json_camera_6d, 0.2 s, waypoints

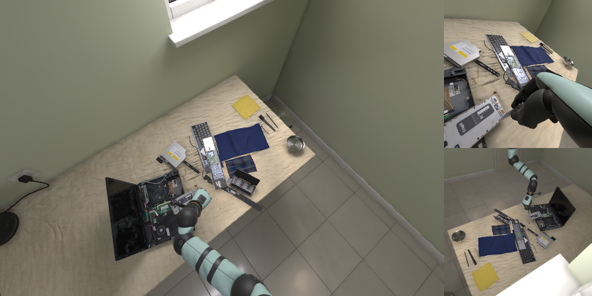R -122 252 871, -22 41 88, 54 -70 46, 0, tips 15 38 123, 21 53 125, 5 51 124, -12 43 55, -28 40 51. Base. Camera 1777, 0 -38 -93
{"arm": {"position": [-0.122, 0.252, 0.871], "rotation": [-0.813, -0.578, 0.071, 0.541, -0.703, 0.462], "gripper": 0.000, "thumb": [0.015, 0.038, 0.123], "index": [0.021, 0.053, 0.125], "middle": [0.005, 0.051, 0.124], "ring": [-0.012, 0.043, 0.055], "little": [-0.028, 0.040, 0.051]}, "base": [0.000, 0.000, 0.000]}

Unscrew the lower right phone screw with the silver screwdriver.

{"arm": {"position": [-0.122, 0.253, 0.874], "rotation": [-0.813, -0.578, 0.071, 0.541, -0.703, 0.462], "gripper": 0.000, "thumb": [0.016, 0.047, 0.120], "index": [0.020, 0.045, 0.121], "middle": [0.005, 0.049, 0.123], "ring": [-0.012, 0.042, 0.056], "little": [-0.027, 0.040, 0.051]}, "base": [0.000, 0.000, 0.000]}
